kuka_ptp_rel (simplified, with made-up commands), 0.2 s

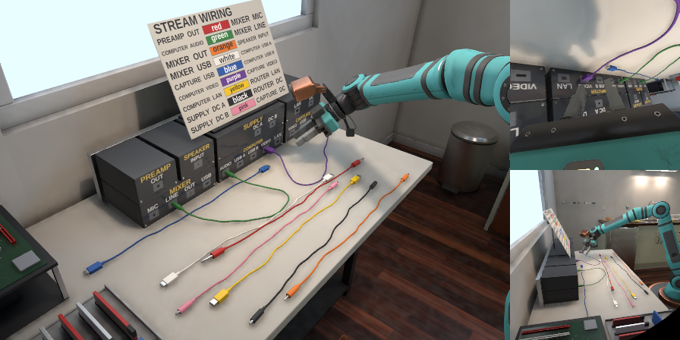R joints 29 18 99 57 63 -105, 825 -228 78, 52 57 -64, -75 66 -1, 35. Camera 201 656 677, 56 -62 -56, -74 -67 0

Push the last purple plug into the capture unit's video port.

PTP_REL {A1 0.95, A2 2.13, A3 -3.13, A4 -2.67, A5 7.81, A6 -4.29}
